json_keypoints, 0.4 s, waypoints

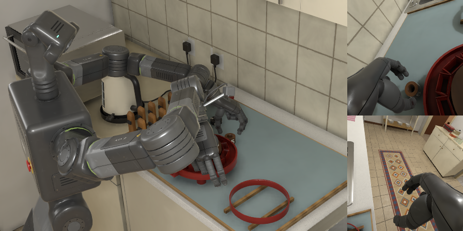R 329 -343 276, 26 -11 -96, -39 -92 0, 59, tips 15 10 125, 23 84 125, 6 83 126, -10 40 66, -22 39 59. L 590 91 63, -4 -7 -100, -88 48 0, 50, tips 15 -14 125, 24 -79 125, 6 -79 125, -10 -40 66, -22 -39 60. Base. Camera -188 -1380 1186, 31 79 -53, 91 -40 -7
{"right": {"points": [298.0, -329.7, 391.2, 344.4, -306.8, 276.0, 313.6, -379.0, 276.0], "thumb": [14.7, 9.9, 124.6], "index": [23.3, 83.7, 125.5], "middle": [6.0, 83.1, 125.8], "ring": [-10.0, 40.2, 65.6], "little": [-21.6, 38.9, 59.2]}, "left": {"points": [595.1, 100.3, 182.4, 559.5, 108.2, 62.8, 621.2, 74.6, 62.8], "thumb": [15.2, -14.1, 124.5], "index": [23.5, -79.2, 125.4], "middle": [6.1, -79.4, 125.1], "ring": [-10.1, -39.8, 66.2], "little": [-21.6, -38.8, 59.6]}, "base": [0.0, 0.0, 0.000]}

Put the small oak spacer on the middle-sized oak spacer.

{"right": {"points": [298.0, -329.9, 391.1, 344.4, -307.0, 276.0, 313.5, -379.1, 275.9], "thumb": [14.7, 10.2, 124.6], "middle": [6.0, 82.8, 125.8], "ring": [-10.1, 40.2, 65.6], "little": [-21.1, 39.0, 58.9]}, "left": {"points": [595.0, 98.8, 155.7, 559.1, 105.7, 36.1, 620.7, 72.2, 36.2], "thumb": [15.4, -14.0, 124.5], "index": [23.6, -78.9, 125.5], "middle": [6.0, -78.8, 125.2], "ring": [-10.2, -40.0, 66.0], "little": [-21.4, -38.8, 59.7]}, "base": [-0.1, -0.1, 0.000]}
